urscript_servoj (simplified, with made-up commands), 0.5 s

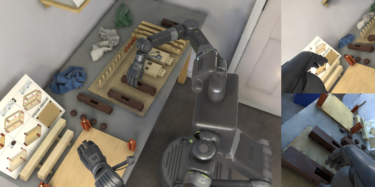R joints 84 64 -73 112 104 -64 -32, 444 -200 63, 0 0 -100, 26 96 0, 44, tips 15 17 124, 21 76 126, 4 76 125, -12 77 122, -28 79 109. L joints 86 84 -48 108 112 -63 -14, 471 333 263, 26 -22 -94, -72 61 -35, 96, tips 15 12 123, 21 -106 124, 4 -106 125, -13 -107 122, -28 -104 102. Torso joints 190. Base. Camera 183 617 1223, 16 -53 -83, -97 -25 -3
right: servoj([1.4711, 1.1228, -1.2723, 1.9587, 1.8152, -1.1098, -0.5500])
right: rq_move(137)
right: set_thumb([0.015, 0.017, 0.124])
right: set_index([0.021, 0.076, 0.126])
right: set_middle([0.004, 0.076, 0.125])
right: set_ring([-0.012, 0.077, 0.122])
right: set_little([-0.028, 0.079, 0.109])
left: servoj([1.5000, 1.4607, -0.8343, 1.8802, 1.9555, -1.0942, -0.2518])
left: rq_move(0)
left: set_thumb([0.015, 0.012, 0.123])
left: set_index([0.021, -0.106, 0.124])
left: set_middle([0.004, -0.106, 0.125])
left: set_ring([-0.013, -0.107, 0.122])
left: set_little([-0.028, -0.104, 0.102])
set_torso([0.190])
set_base([0.000, 0.000, 0.0000])

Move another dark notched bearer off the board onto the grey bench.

right: servoj([1.4167, 1.1216, -1.2899, 1.9537, 1.7802, -1.0595, -0.5747])
right: set_little([-0.028, 0.078, 0.109])
set_base([0.000, 0.000, 0.0001])
